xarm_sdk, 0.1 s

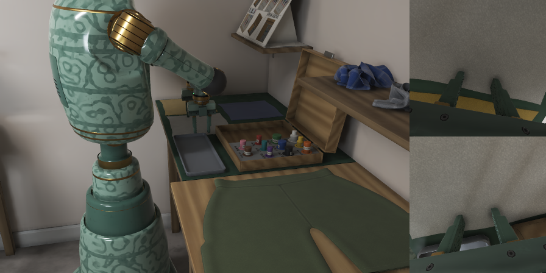R 375 65 14, 1 0 -100, 98 -22 0, 46. L 418 267 14, 0 1 -100, -98 22 0, 46. Base. Camera -202 -1396 630, 35 86 -38, 93 -38 -1
right.set_servo_cartesian([375.1, 64.7, 13.7, 179.7, -0.2, 77.6])
right.set_gripper_position(355)
left.set_servo_cartesian([417.8, 266.6, 13.6, 179.8, 0.4, -102.6])
left.set_gripper_position(353)
base.move(0.0, 0.0, 0.0)

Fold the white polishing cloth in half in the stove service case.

right.set_servo_cartesian([375.6, 63.8, 11.3, 179.8, -0.1, 77.6])
right.set_gripper_position(316)
left.set_servo_cartesian([418.2, 266.7, 11.1, 179.8, 0.4, -102.6])
left.set_gripper_position(314)
base.move(0.0, -0.1, 0.0)
